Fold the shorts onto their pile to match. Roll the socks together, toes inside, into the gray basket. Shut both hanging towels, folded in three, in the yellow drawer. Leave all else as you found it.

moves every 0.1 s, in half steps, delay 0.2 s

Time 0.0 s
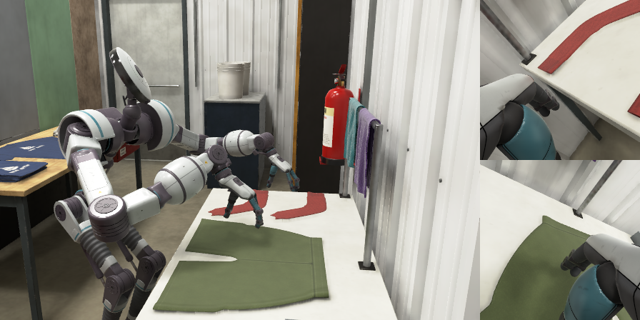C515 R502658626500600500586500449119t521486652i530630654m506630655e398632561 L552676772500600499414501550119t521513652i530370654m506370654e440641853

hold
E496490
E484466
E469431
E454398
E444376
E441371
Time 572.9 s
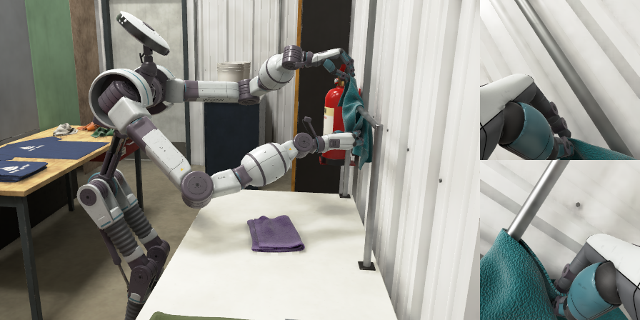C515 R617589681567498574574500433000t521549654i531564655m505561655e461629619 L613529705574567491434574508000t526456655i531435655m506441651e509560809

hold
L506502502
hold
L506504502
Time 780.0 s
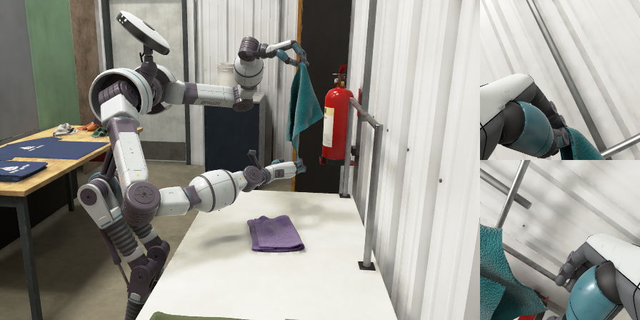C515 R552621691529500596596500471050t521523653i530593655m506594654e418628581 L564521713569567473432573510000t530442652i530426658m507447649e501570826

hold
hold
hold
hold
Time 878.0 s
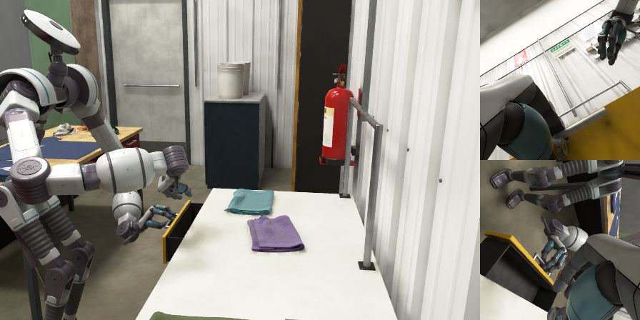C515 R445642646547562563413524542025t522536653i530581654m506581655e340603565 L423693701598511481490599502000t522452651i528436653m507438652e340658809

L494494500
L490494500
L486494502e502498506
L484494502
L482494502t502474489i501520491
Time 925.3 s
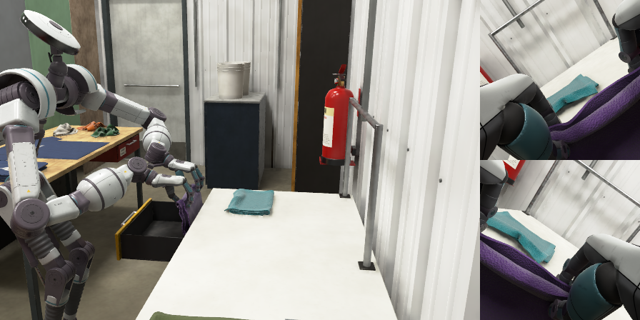C515 R442663676543590498590457496005t523544653i531569655m507568654e319646592 L448662720541591490412542520004t520456653i525431654m506432654e377603843

R500510500 L500510500
R502520500 L502518500
R502528500e494500500 L502526500
R502526498e494500498 L502526502
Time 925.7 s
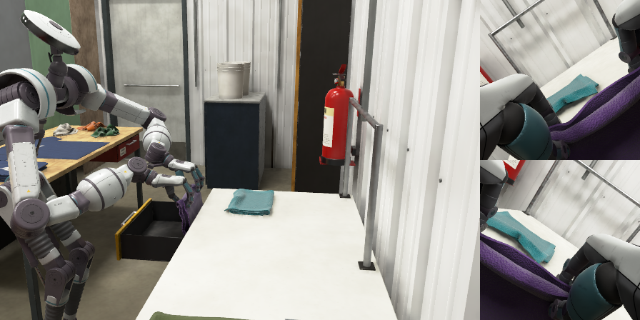C515 R442663676543590498590457496005t523544653i531569655m507568654e319646592 L448662719541591490412542520004t520456653i525431654m506432654e377603843

R500528498e492502500 L502530500
R500532500 L500532500
R502530500 L502528500
R502532498 L500532502
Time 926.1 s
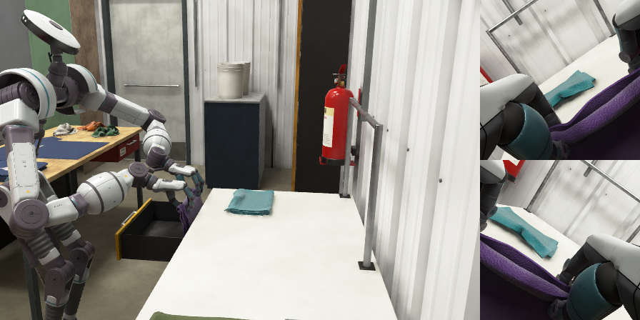C515 R443669676543590498590457496005t523544653i531569655m507568654e318647593 L448668719541591490411542520004t520456653i525431654m506432654e376606842

R500532498 L500534500e500510494
R500534498 L500534500
R500534500 L502532500
R500536500e494504504 L500534502
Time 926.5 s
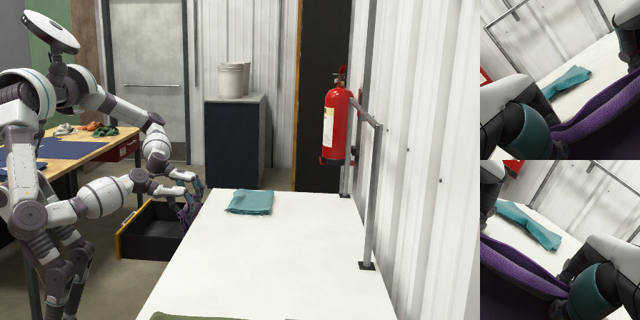C515 R443676676543590498590457496005t523544653i531569655m507568654e316648594 L448674720541591490411542520004t520456653i525431654m506432654e375609840

R500534500 L500534502
R500534498 L498536502
R494534500500500502500 L494536502
R486534502 L488532502502500502500e496510496
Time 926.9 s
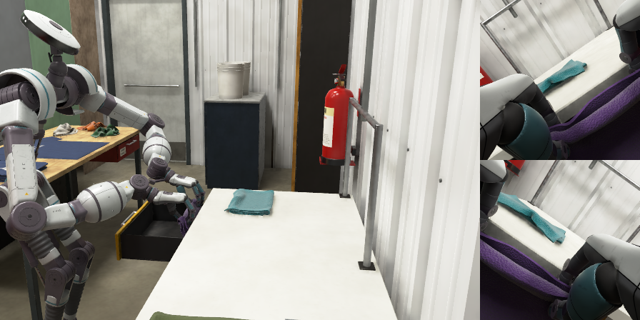C515 R443683676543590498590457496005t523544653i531569655m507568654e314650595 L448681719541591490412542520004t520456653i525431654m506432654e375611839

R476532504500500504500 L476532504502500504500e496508498
R470532503500500506500 L470530503e492508500
R468530503 L466532505500500504500
R468530503500500504500 L470528503502500504500
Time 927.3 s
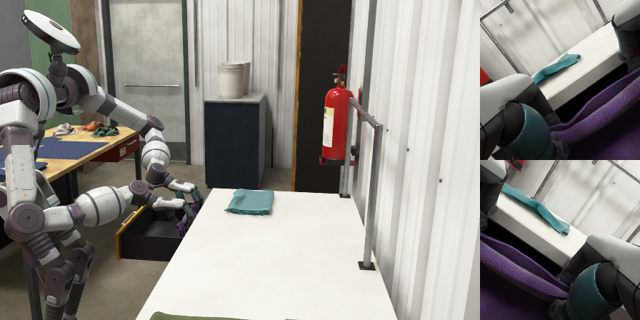C515 R441690677541591498591459495005t523544653i531569655m507568654e311651596 L446688720540591491411541520004t520456653i525431654m506432654e374614838

R468530503 L470530503502500506500
R470528501500500504500 L470528503
R470526503e482500494 L470526505500500504500
R470526503500500504500 L470526505
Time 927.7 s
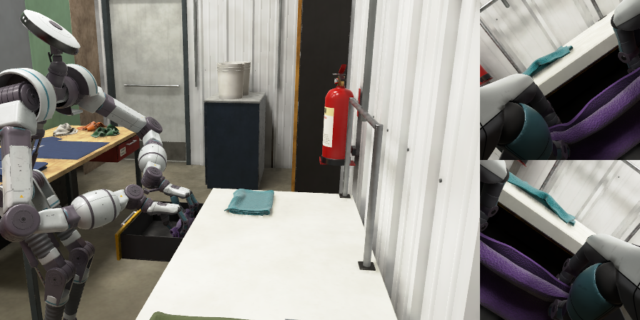C515 R434696677539592498592461495005t523543653i531569655m507568653e306652596 L439694720538592491410538521004t520456653i525431654m506432654e371617838

R474522501500500504500 L472522503500500504500
R474522501 L474520503e494506500
R476520502500500504500 L476520504502498502500e496504500
R478520504 L478518504502498502500
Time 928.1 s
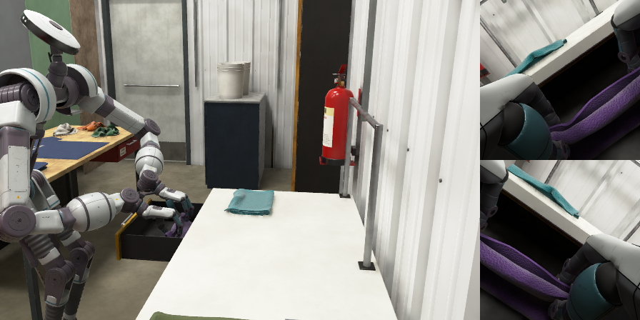C515 R428701678537593498593463495005t523543653i531569655m507568653e303653596 L433699721536593491409537521004t520456653i525431654m506432654e368619839

R482516502 L480516502
R482516502500500502500 L484514504500500502500
R484512502 L486512502
R486510502500500502500 L486510502500500502500
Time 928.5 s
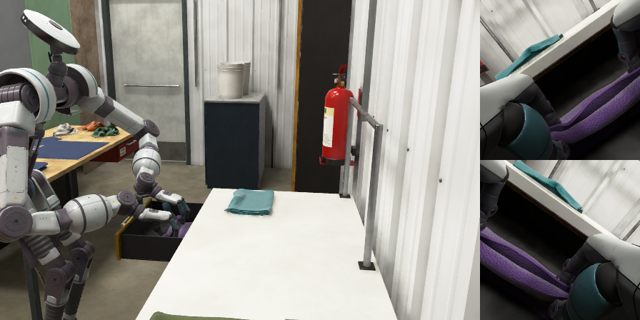C515 R424705679535594498593465495005t523543653i531569655m507568653e300653596 L429703722535594492409535520004t520456653i525431654m506432654e367620839

L490508502
L496502502502500502500
hold
R500502498
